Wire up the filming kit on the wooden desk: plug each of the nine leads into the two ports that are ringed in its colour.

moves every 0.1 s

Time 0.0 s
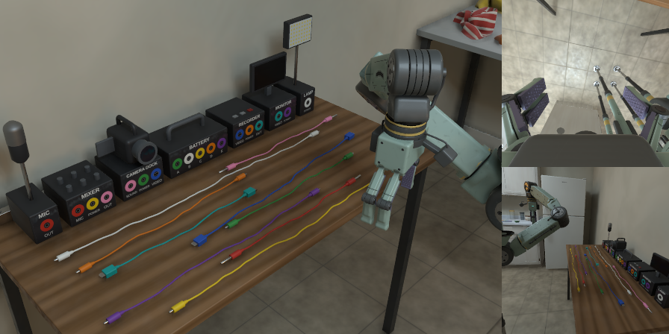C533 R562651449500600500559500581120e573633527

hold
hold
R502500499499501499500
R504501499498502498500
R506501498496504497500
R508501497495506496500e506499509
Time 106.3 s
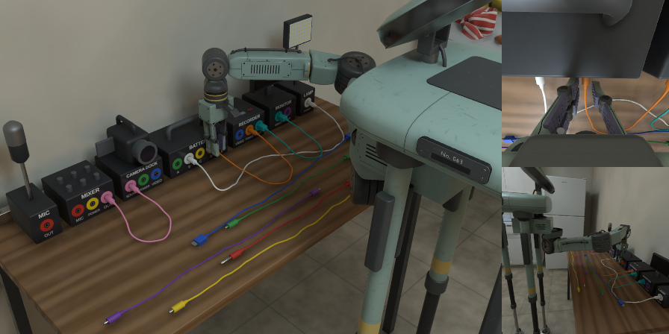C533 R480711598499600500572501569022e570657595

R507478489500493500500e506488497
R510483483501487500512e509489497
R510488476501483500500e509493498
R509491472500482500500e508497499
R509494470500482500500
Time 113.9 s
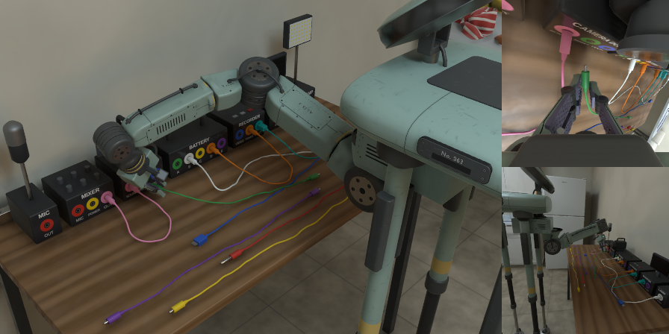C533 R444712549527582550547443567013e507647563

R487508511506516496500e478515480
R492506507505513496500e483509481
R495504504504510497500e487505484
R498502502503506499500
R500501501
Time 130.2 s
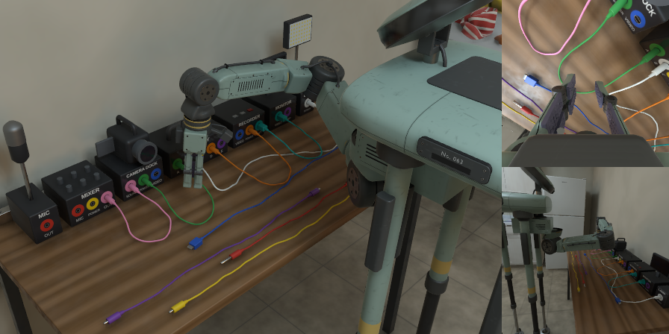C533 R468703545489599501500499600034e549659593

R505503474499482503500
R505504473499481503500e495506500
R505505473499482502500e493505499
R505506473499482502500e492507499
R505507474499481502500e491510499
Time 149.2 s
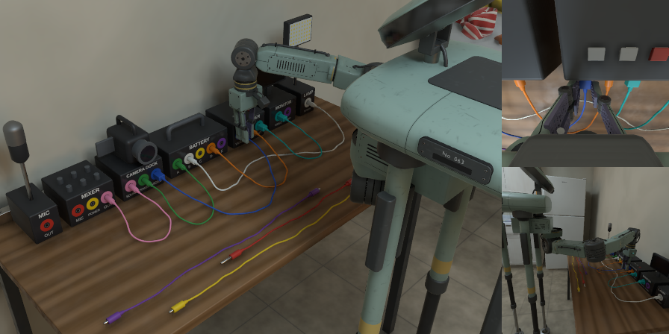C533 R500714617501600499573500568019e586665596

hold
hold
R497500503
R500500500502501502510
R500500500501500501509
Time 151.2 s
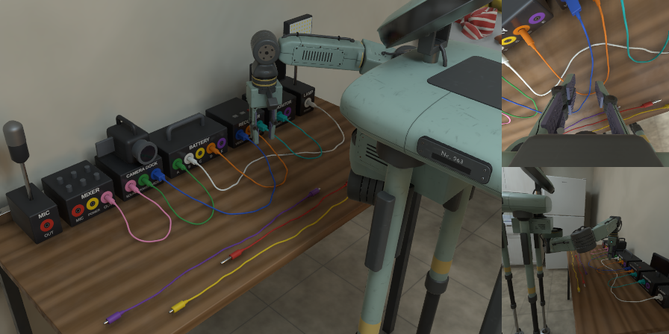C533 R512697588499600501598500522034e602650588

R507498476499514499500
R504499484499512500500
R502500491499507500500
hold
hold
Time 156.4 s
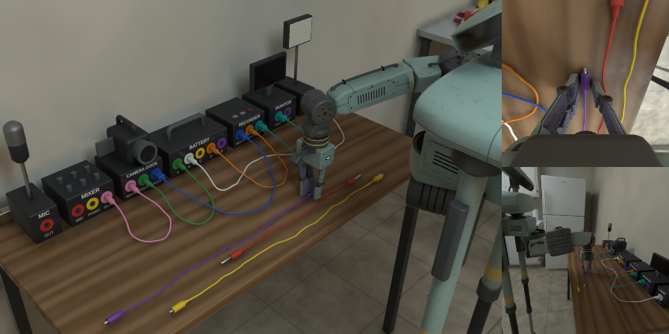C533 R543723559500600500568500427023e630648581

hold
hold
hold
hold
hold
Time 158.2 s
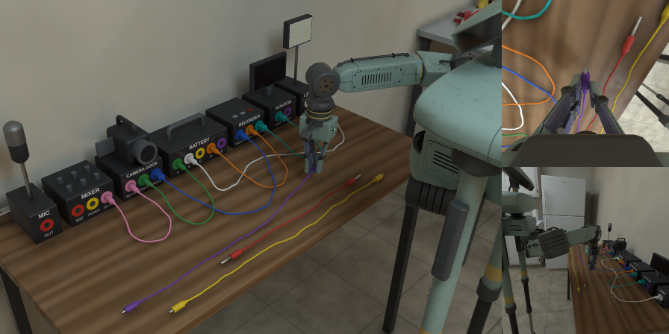C533 R546710572499600499587500450013e636650579

R507492542501481499500
R506494541501482500500
R505496542500482500500
R504498542501481500500e498508503
R503499543501481500500e495507504
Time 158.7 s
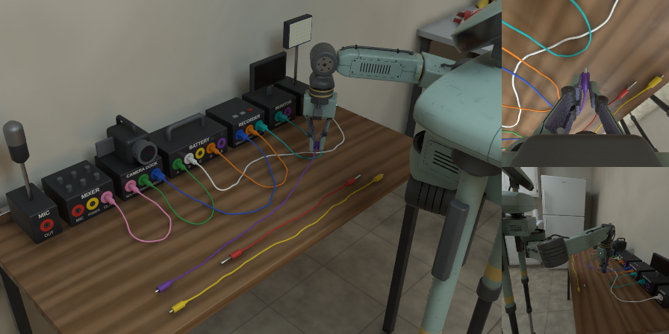C533 R549707594500600499598500483012e638656580

R503500542501481500500e493508505
R502501543501481500500e491509506
R501502543501481500500e489507506
R499503543501481500500
R498504542501481500500
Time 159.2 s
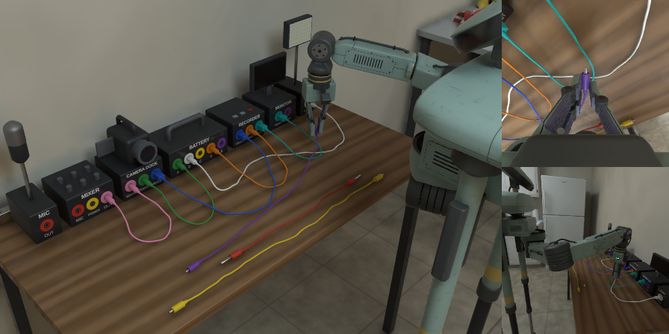C533 R550707617500600499599500517012e633661584

R496506543501481500500
R494507542501481500500
R490508540501482500500e474504508
R488509538501482500500e472503507
R486509534501481500500e471504506
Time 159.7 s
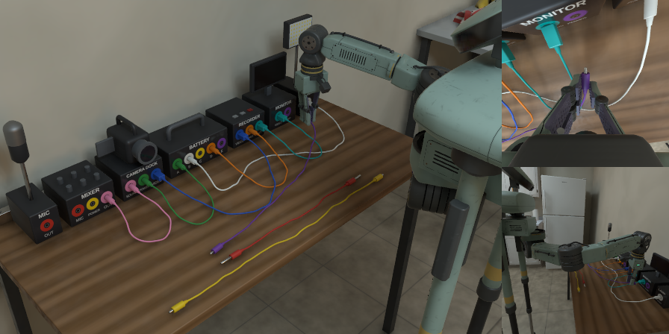C533 R547711639500600498587501549012e620664588

R486509527502482500500
R487507519502484501500
R490505512501487501500
R495502505501492500500
hold
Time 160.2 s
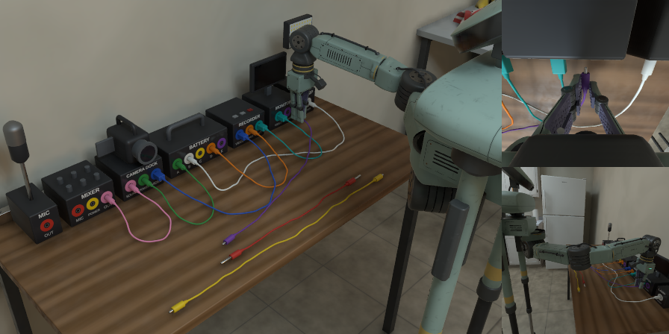C533 R542714648500600500572500569012e610667590

hold
hold
R499500501
R498500502
R497500503
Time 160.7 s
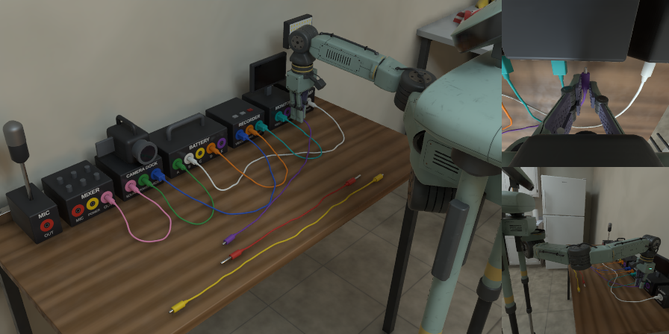C533 R542714648500600500572500569012e610667590

R496500504
R495500504
R496500504
R496500504
R496500504
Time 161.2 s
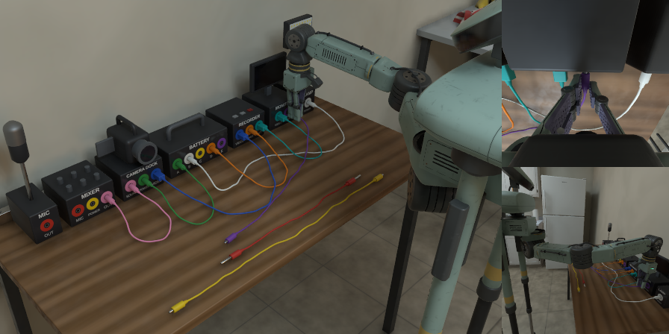C533 R540714651500600500572500569012e606667591

R496500504
R496500504
R496500505
R495500506
R494500507
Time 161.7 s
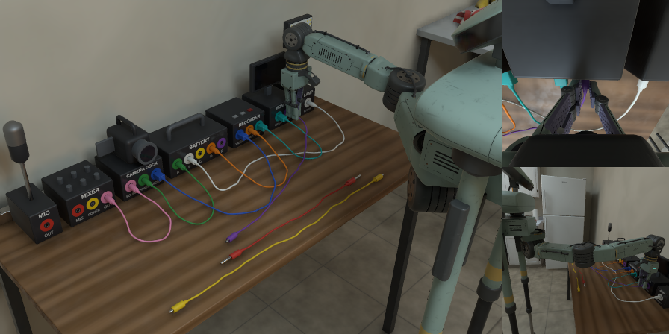C533 R538714652501600499572500570012e602667591

R493501507
R492501508
hold
hold
R498501502
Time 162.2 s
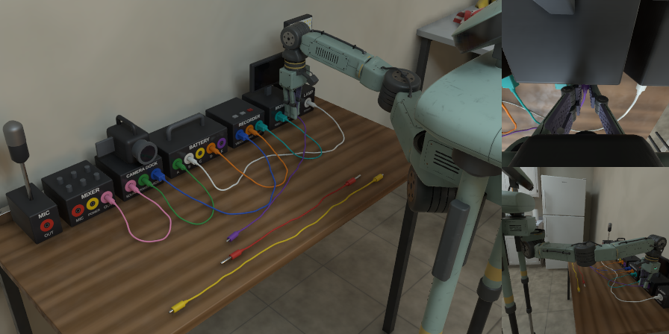C533 R537714653502600498572500570012e599667591

R500500500502501502510
R500500500
hold
hold
R501498500
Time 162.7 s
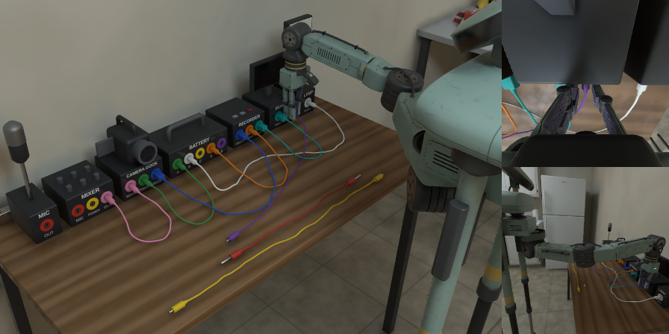C533 R537714653500600500572500569023e601667591

R502488498e501490499
R503478494500498500500
R503476483500493500500
R501482470500487500511
R496488459500484500500
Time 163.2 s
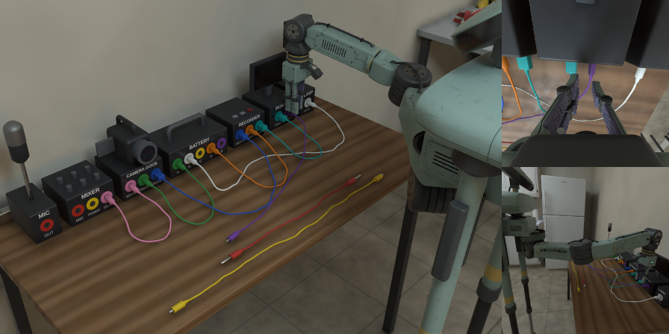C533 R538706646500600500565500576023e607662590

R490491451499483500500e520494497
R486495447499483500500
R485497448499483500500
R485498448499483500500
R484499448499483500500e500499500
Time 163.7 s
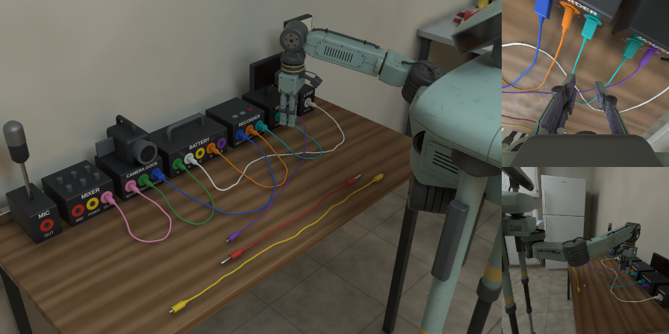C533 R531702620500600501539499592034e615661589

R482500447499483500500e496498500
R482501447499483500500e492499501
R482502448499483500500e488502502
R482502449499483500500e485499501
R481502449499483500500
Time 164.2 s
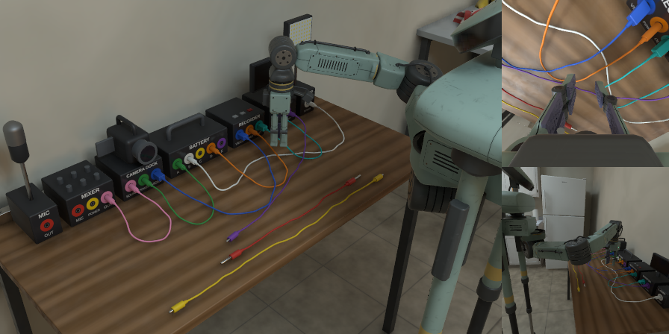C533 R522703592500600501509499600034e611660589

R481503448499483500500
R482503449499483500500
R481504448499483500500e473499500
R481505448499483500500e470499499
R481505450500483500500e469499498
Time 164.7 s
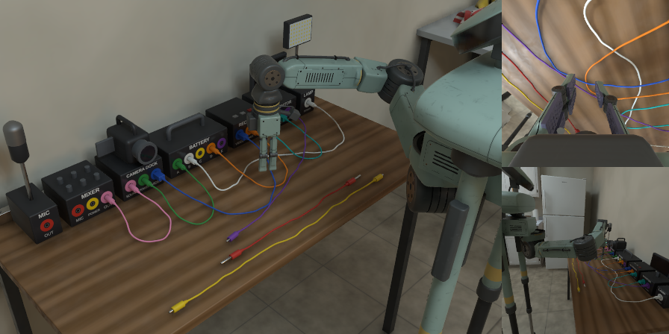C533 R512705565500600500478500597034e597660589

R481506450499483500500e465501496
R481507450499483500500e463500494
R481508449499483500500
R481509450500483500500
R481511450500483501500
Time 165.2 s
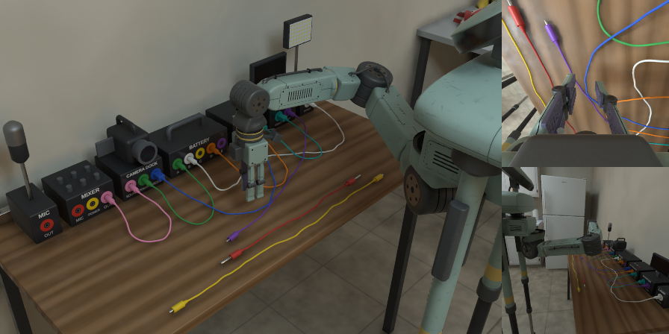C533 R501709538501600500448500586034e576661586

R482512454499484501500e463503487
R486513462499484500500
R489513471500484500500
R492513481500485501500
R495511490500488501500
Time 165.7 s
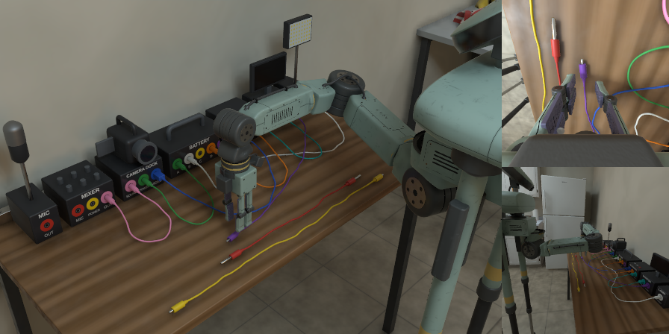C533 R494715521500600500427500569034e560664580

R499507496499493500500
R500502499499497500500
R500500500
hold
R500501500500500500489
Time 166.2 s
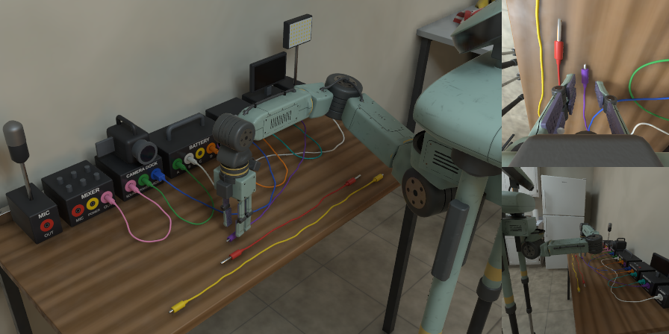C533 R493717519500600499421500562034e560665580

R500505500
R500509500
R500512500
R500513500
R500509500
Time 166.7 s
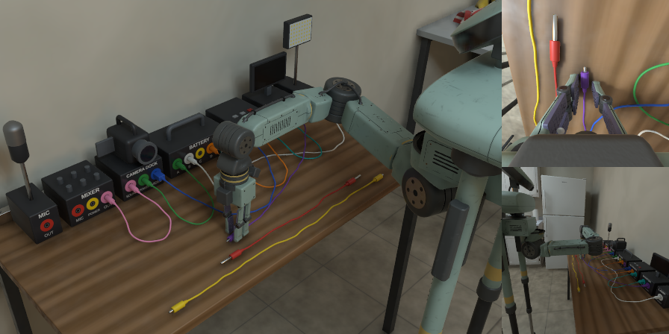C533 R493722519500600500421500562023e559668581

hold
hold
R500500500501500500477
hold
R500500500500500500500
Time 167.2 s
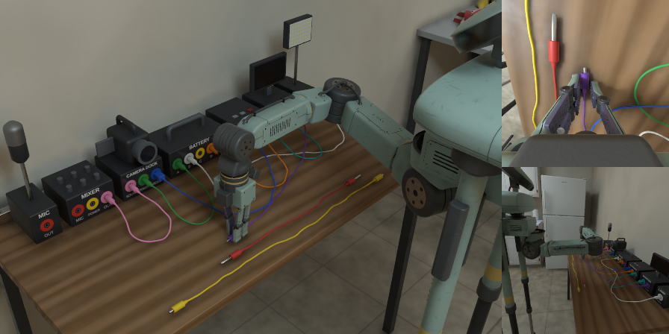C533 R493723519500600500421500562014e559668580

hold
hold
hold
hold
hold
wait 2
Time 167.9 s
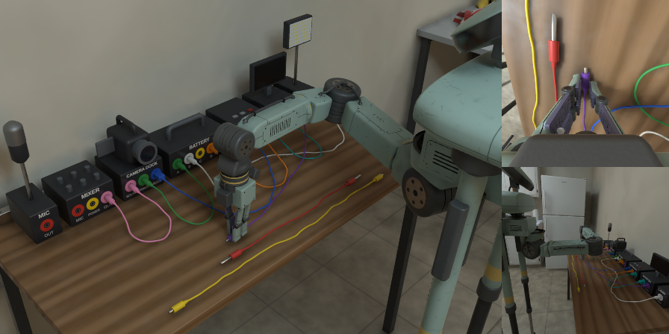C533 R493723519500600500421500562013e559668581

R500494500
R500488500500501500500e501490499
R501481504500507500500
R502477510500513500500
R504478519500517500500
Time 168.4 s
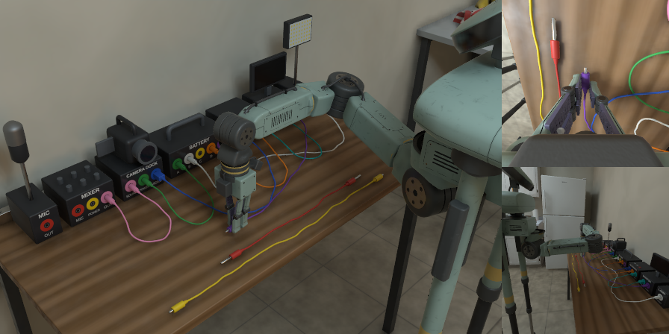C533 R494716521500600500428500569013e561664581

R505481527500518500500
R505485531500519500500
R505489532500518500500e522491507
R505492534500519499500
R505494535500519499500
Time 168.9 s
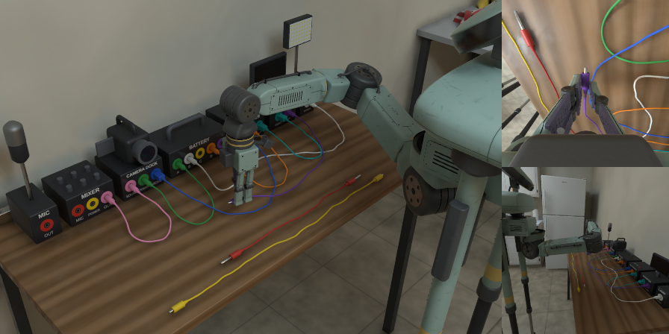C533 R497708537500600500455500589013e572660585

R504495535501518500500
R504496535501518500500
R503498535500519500500e518496504
R502499536500519500500
R502500535501518500500
